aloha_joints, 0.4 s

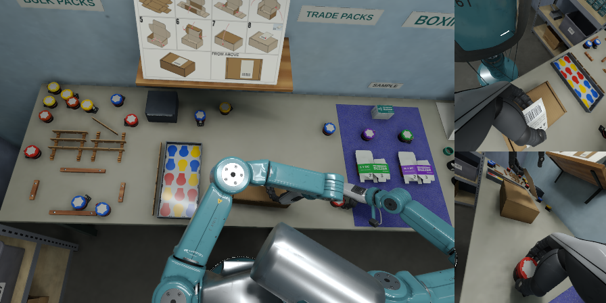R joints 52 86 -67 120 95 -36 -19, 396 -307 29, -9 10 -99, 71 70 1, 41, tips 15 18 124, 21 73 125, 4 74 125. L joints 110 -17 -99 82 93 -109 -77, 424 -36 174, 74 40 -54, 65 -26 71, 51, tips 15 -14 124, 21 -80 126, 4 -80 125. Torso joints 250. Base. Camera 120 161 1095, 40 -4 -92, 1 -100 5
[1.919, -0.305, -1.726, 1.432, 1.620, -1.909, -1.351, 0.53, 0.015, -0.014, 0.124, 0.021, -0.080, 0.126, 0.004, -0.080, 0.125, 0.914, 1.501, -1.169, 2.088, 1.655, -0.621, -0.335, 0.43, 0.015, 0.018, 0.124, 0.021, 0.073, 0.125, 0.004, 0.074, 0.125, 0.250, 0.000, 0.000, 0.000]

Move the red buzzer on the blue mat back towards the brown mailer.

[1.919, -0.304, -1.726, 1.432, 1.620, -1.909, -1.351, 0.53, 0.015, -0.014, 0.124, 0.022, -0.079, 0.126, 0.004, -0.080, 0.125, 0.912, 1.501, -1.171, 2.086, 1.655, -0.619, -0.338, 0.48, 0.015, 0.014, 0.124, 0.021, 0.076, 0.125, 0.004, 0.077, 0.125, 0.250, 0.000, 0.000, 0.000]
